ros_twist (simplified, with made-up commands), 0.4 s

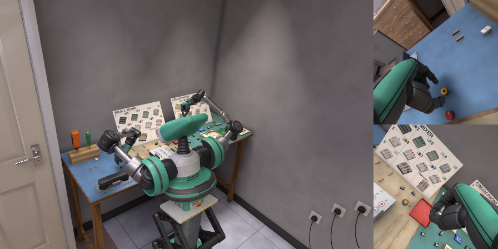R 471 -335 292, 2 1 -100, 98 17 2, 0, tips 15 41 124, 17 53 126, 7 44 68, -10 41 61, -21 41 55. L 507 159 47, 0 0 -100, 11 -99 0, 16, tips 15 -25 125, 15 -69 125, 6 -44 74, -10 -40 66, -21 -39 60. Base. Camera -785 764 1065, 66 -60 -45, -63 -77 8

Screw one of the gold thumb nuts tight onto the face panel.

right_twist: {linear: {x: 0.000, y: 0.000, z: 0.000}, angular: {x: 0.00, y: 0.00, z: 0.00}}
right_gripper: {position: 0.000}
right_thumb: {thumb_x: 0.000, thumb_y: 0.000, thumb_z: 0.000}
right_index: {index_x: 0.000, index_y: 0.000, index_z: 0.000}
right_middle: {middle_x: 0.000, middle_y: 0.000, middle_z: 0.000}
right_ring: {ring_x: 0.000, ring_y: 0.000, ring_z: 0.000}
right_little: {little_x: 0.000, little_y: 0.000, little_z: 0.000}
left_twist: {linear: {x: -0.003, y: 0.004, z: -0.028}, angular: {x: 0.00, y: 0.00, z: 0.00}}
left_gripper: {position: 0.016}
left_thumb: {thumb_x: 0.000, thumb_y: 0.000, thumb_z: 0.000}
left_index: {index_x: 0.000, index_y: 0.000, index_z: 0.000}
left_middle: {middle_x: 0.000, middle_y: 0.000, middle_z: 0.000}
left_ring: {ring_x: 0.000, ring_y: 0.000, ring_z: 0.000}
left_little: {little_x: 0.000, little_y: 0.000, little_z: 0.000}
cmd_vel: {linear: {x: 0.000, y: 0.000}, angular: {z: 0.000}}
